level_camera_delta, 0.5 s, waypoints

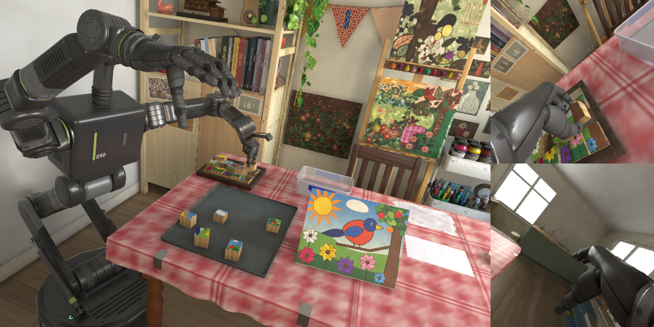R -46 151 545, 56 77 -31, 70 -63 -32, 96, tips 15 -12 123, 21 106 124, 4 106 125, -13 107 122, -28 104 102. L 102 611 1375, 0 100 0, -38 0 -93, 23, tips 15 -21 124, 15 -72 126, 7 -45 65, -10 -42 58, -22 -40 53. Base. Camera 702, 5 41 91, 99 -12 0

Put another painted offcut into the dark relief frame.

Rt500500500i500500500m500500500r500500500l500500500 L501524500502501499485t500494499i500506499m500500500r500500500l501500500 B500500500
